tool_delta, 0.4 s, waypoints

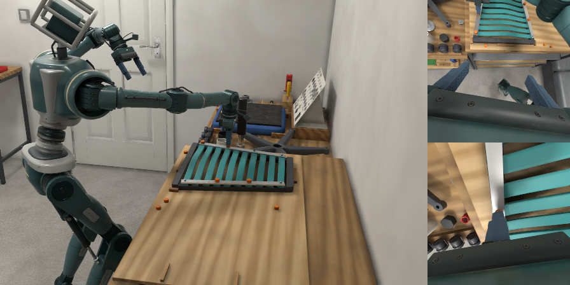R 87 772 1866, 0 100 0, -15 0 -99, 0. L -319 480 1894, 53 80 -29, -40 -6 -92, 110. Base. Camera 1641, 1 38 92, 100 -3 0

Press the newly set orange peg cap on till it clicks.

R489532477500500500532 L502498502500500500500 B500500500
